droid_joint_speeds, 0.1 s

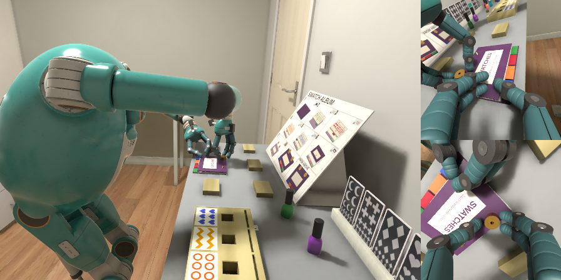R joints 104 24 -76 82 -95 87 -139, 472 64 32, 0 -1 -100, 77 63 -1, 27, tips 0 -23 146, 12 21 147, -12 22 147. L joints 31 69 -34 125 -81 26 -161, 398 99 28, 27 -86 -43, -93 -10 -36, 7, tips 0 12 146, 12 -11 146, -12 -12 147. Torso joints 420. Base. Camera 294 -836 388, 13 94 -31, 99 -13 3

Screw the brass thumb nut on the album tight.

[0.04, -0.01, -0.06, -0.02, 0.03, -0.01, -1.56, 0.86, 0.000, 0.000, 0.000, 0.000, 0.000, 0.000, 0.000, 0.000, 0.000, 0.00, 0.00, 0.00, 0.00, 0.00, 0.00, 0.00, 0.90, 0.000, 0.010, -0.011, 0.000, 0.000, 0.000, 0.000, 0.000, 0.000, 0.000, 0.000, 0.000, 0.00]
